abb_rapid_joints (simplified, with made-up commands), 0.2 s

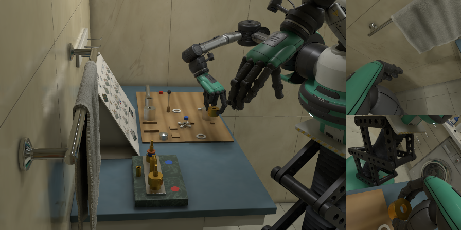R joints 81 101 -78 121 127 -87 -98, 290 -339 124, 0 0 -100, -42 91 0, 34, tips 15 23 124, 24 71 125, 6 72 125, -10 42 56, -22 42 51. L joints 99 40 -46 93 62 -108 37, 560 206 402, 0 0 -100, -100 0 0, 96, tips 15 12 123, 21 -106 124, 4 -106 125, -13 -107 122, -28 -104 102. Torso joints 212. Base. Camera 1053 780 669, -43 -81 -39, -89 45 5
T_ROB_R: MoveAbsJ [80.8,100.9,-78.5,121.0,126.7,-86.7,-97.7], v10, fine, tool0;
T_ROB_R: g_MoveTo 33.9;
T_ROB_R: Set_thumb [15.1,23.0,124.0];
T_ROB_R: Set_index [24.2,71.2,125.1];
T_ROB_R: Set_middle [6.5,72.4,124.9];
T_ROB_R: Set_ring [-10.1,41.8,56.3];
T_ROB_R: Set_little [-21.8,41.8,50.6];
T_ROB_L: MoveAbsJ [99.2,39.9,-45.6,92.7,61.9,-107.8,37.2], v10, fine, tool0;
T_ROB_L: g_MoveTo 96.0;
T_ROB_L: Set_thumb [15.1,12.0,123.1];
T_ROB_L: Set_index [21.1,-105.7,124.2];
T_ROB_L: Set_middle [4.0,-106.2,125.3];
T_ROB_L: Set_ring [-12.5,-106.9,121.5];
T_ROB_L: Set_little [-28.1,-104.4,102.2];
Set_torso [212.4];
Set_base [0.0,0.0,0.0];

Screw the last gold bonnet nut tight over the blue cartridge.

T_ROB_R: MoveAbsJ [81.1,90.1,-75.7,113.9,125.6,-87.3,-92.3], v300, fine, tool0;
T_ROB_R: g_MoveTo 19.1;
T_ROB_R: Set_thumb [16.6,43.8,118.1];
T_ROB_R: Set_index [22.6,59.3,122.3];
T_ROB_R: Set_middle [5.9,61.1,121.0];
T_ROB_R: Set_ring [-10.5,41.4,56.9];
T_ROB_R: Set_little [-21.4,41.9,50.5];
T_ROB_L: MoveAbsJ [99.2,39.9,-45.5,92.8,61.9,-107.9,37.2], v10, fine, tool0;
Set_base [0.0,-0.1,0.0];
